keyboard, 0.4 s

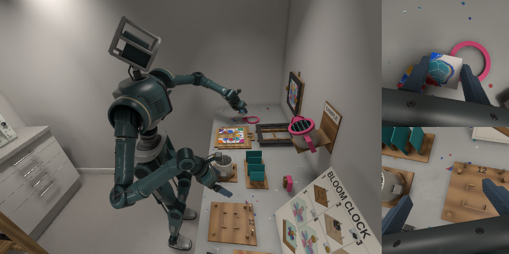R 29 589 514, 56 82 14, 25 0 -97, 110. L 273 671 1224, 44 82 37, 63 0 -77, 49. Base. Camera 751, -9 52 85, 99 16 0

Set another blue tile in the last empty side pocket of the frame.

L> a50 s55 e40 x2
